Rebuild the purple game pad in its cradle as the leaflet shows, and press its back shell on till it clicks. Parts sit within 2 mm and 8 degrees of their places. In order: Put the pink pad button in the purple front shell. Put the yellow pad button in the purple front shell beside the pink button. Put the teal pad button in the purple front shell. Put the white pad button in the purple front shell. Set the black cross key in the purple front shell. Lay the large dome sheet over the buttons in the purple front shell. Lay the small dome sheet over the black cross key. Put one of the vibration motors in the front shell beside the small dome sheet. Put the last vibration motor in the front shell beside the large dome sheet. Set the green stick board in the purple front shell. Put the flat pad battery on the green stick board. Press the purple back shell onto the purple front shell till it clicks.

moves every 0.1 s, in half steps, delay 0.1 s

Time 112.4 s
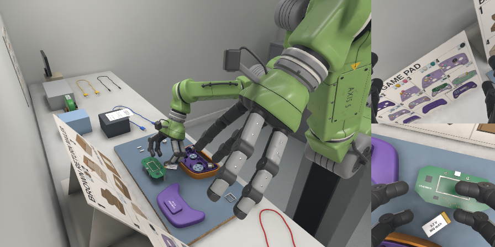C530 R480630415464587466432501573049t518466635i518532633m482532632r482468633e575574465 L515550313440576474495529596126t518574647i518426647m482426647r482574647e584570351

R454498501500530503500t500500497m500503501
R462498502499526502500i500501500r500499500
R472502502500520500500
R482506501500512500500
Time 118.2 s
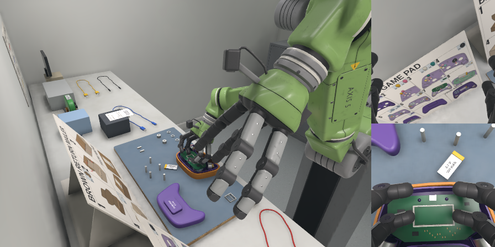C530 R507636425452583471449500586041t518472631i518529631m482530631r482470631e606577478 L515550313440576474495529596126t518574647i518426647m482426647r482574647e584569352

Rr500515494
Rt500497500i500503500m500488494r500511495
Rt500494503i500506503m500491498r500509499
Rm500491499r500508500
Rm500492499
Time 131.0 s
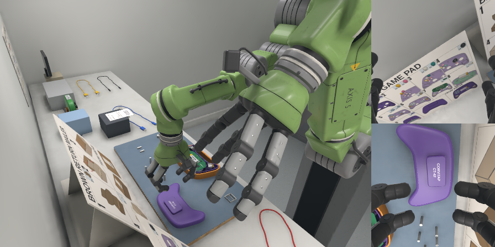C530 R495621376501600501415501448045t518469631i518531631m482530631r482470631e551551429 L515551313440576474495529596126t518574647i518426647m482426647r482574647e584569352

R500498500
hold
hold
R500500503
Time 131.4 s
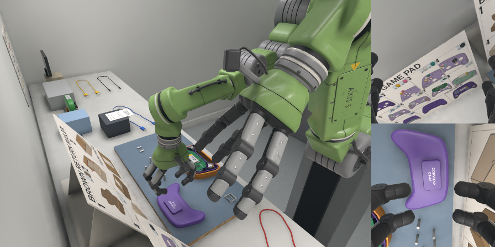C530 R494621376500600500415500448045t518469631i518531631m482530631r482470631e551551429 L515550313440576474495529596126t518574647i518426647m482426647r482574647e584569352

R502508501e498518499 L502508501e495512496
R503524502e500534500 L503524502e495530496
R502542504e500544500 L502540504e497544498
R500546503e498546499 L500546503e497550500
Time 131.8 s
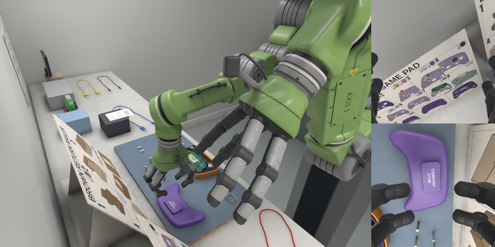C530 R495625376500600500415500448045t518469631i518531631m482530631r482470631e551558429 L515554313440576474495529596126t518574647i518426647m482426647r482574647e584575352

R500548503e498546499 L500548503e498550499
R503542502e498544499 L502542504e497544498
R503528502e498532499 L502528504e497532498
R503512502 L503510502
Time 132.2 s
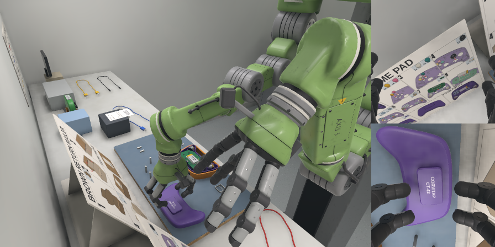C530 R494635376500600500415500448045t518469631i518531631m482530631r482470631e551567429 L515565313440576474495529596126t518574647i518426647m482426647r482574647e584584352

hold
hold
L502500504
hold
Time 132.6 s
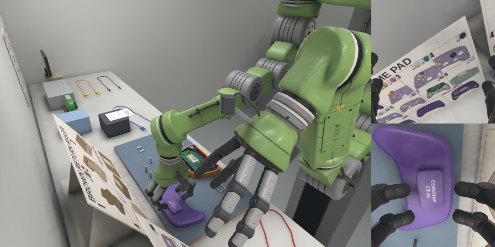C530 R494636376500600500415500448045t518469631i518531631m482530631r482470631e551567429 L515565313440576474495529596126t518574647i518426647m482426647r482574647e584585352

hold
R502504504500498500500
R504510505499496502500
R506522505499496502500
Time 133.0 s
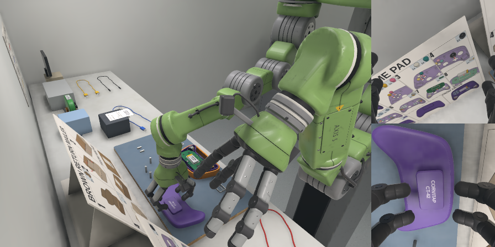C530 R494637376500600500415500447045t518469631i518531631m482530631r482470631e551568429 L515566313440576474495529596126t518574647i518426647m482426647r482574647e584585352

R506532505500496500500
R505530504
R502522501
R500512503
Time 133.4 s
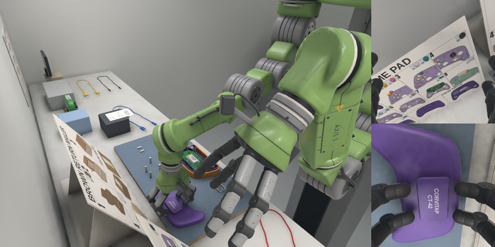C530 R495643376500600500416500445045t518469631i518530631m482530631r482470631e551570429 L515566313440576474495529596126t518574647i518426647m482426647r482574647e584585352

hold
hold
hold
Rt500505500i500497500m500497500r500503500
Rt500507500i500495500m500495500r500505500
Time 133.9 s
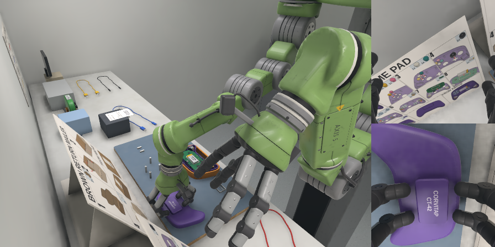C530 R495643376500600500416500445044t518470631i518530630m482530630r482470630e551571429 L515565313440576474495529596126t518574647i518426647m482426647r482574647e584585352

hold
Ri500495500m500495500r500505500
Rt500497500i500495500m500495500r500505500
R503502502i500495500m500495500
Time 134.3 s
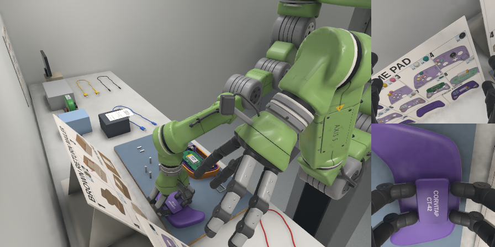C530 R495644376500600500416500445034t518475630i518525630m482525630r482475630e551571429 L515565313440576474495529596126t518574647i518426647m482426647r482574647e584585352

Rt500499500i500499500m500498500r500502500
Rt500504499i500494498m500494498r500507498
Rt500508497i500490495m500489495r500512495
Rt500507497i500488495m500488495r500513495
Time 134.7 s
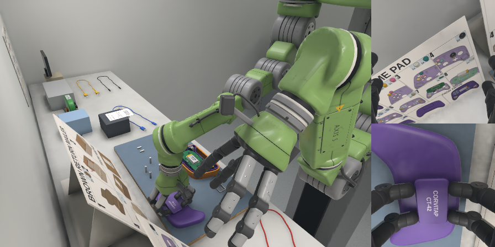C530 R495644376500600500416500445031t518476630i518522630m482523630r482476630e551571429 L515566313440576474495529596126t518574647i518426647m482426647r482574647e584585352

Ri500489495m500489495
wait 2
R503492502
R504482505
R506470512
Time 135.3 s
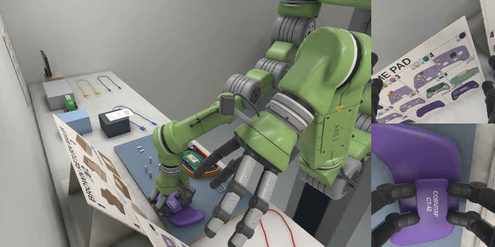C530 R495642376500600500416500445030t518476630i518522629m482523630r482476630e551570429 L515566313440576474495529596126t518574647i518426647m482426647r482574647e584585352

R510462524
R518458543
R525460560
R532466575
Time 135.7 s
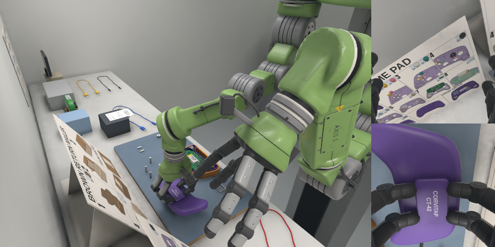C530 R498634384499600500416499445030t518476630i518522629m482523630r482476630e557572436 L515566313440576474495529596126t518574647i518426647m482426647r482574647e584585352

R536472586
R539486590501502498500
R537496589
R534500579
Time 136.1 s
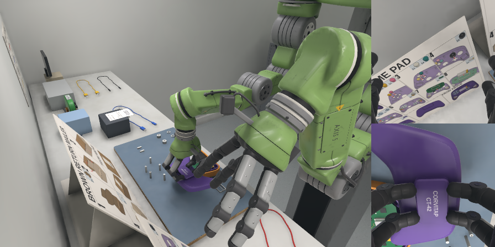C530 R507631404499600499416499446030t518476630i518522629m482523630r482476630e568576450 L515565313440576474495529596126t518574647i518426647m482426647r482574647e584585351

R528502567
R521508550
R512512531e513514517
R505508516e504512505
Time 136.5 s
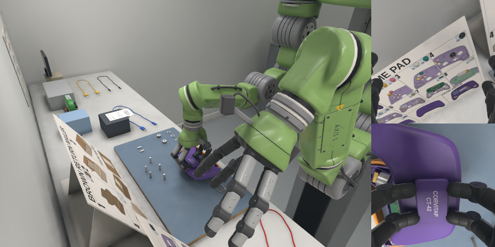C530 R510632413500600499416499446030t518476630i518522629m482523630r482476630e574579457 L515565313440576474495529596126t518574647i518426647m482426647r482574647e584585351

hold
hold
L503498502
R502500504
R502500514500502500500
